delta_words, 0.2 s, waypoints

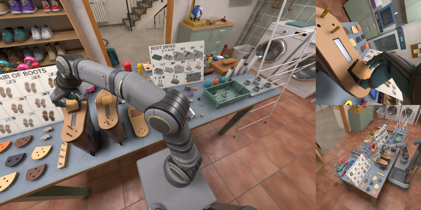R -375 345 302, -15 94 31, -93 -3 -37, 42, tips 12 12 104, 18 66 105, 3 66 105. Base. Head -22 50. Camera 552, 0 77 64, 100 0 0

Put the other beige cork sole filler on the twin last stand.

R right 1 down 10 away 1 cw 1 tipright 1 close 14t500512498i500492499m500496499 B500499500 E500500
